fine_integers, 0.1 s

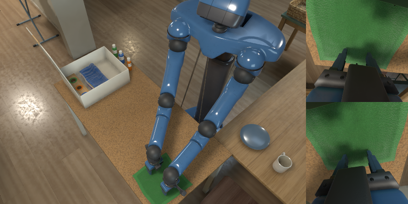R 681 37 28, 0 0 -100, 95 -31 0, 60. L 725 174 28, 0 0 -100, -95 30 0, 60. Base. Camera 1091 370 1408, -47 -37 -81, -60 80 -2
68063,3746,2833,25386,18491,2,5983,72493,17447,2822,-18541,25361,-32,5979,0,0,0

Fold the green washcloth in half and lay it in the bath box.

67990,3754,2587,25385,18490,11,5983,72377,17445,2631,-18543,25364,-26,5979,6,0,-1
